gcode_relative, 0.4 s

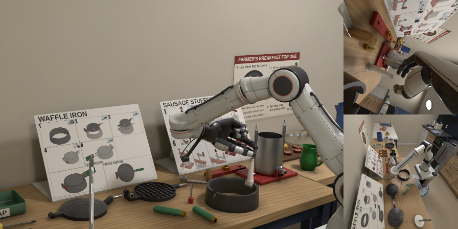R 527 -43 138, -72 -61 -34, 65 -76 -1, 38, tips 21 37 177, 33 96 178, 9 96 178, -14 57 94, -30 55 85. Base. Camera -680 1251 691, 77 -59 -24, -60 -80 4

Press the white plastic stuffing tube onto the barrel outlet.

G91 G1 X0.8 Y-0.4 Z-24.6 A0.0 B0.0 C0.0 S37.7
